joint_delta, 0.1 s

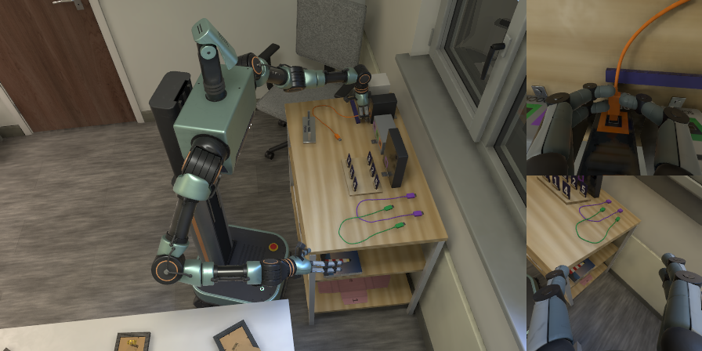R joints -25 46 115 87 -35 8, 448 -246 141, 61 62 -49, 79 -47 38, 126, tips 0 -75 146, 12 74 147, -12 74 147. L joints 25 42 49 42 -78 -99, 494 601 35, 10 -3 -99, -32 95 -6, 7, tips 0 14 130, 12 -7 131, -12 -12 131. Torso joints 737. Base. Camera 547 -1023 1558, -21 60 -77, 97 25 -8

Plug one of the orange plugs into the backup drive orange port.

R500499500499500501500 L479507524514497510493t500475479i500521485m500522485 B499500501
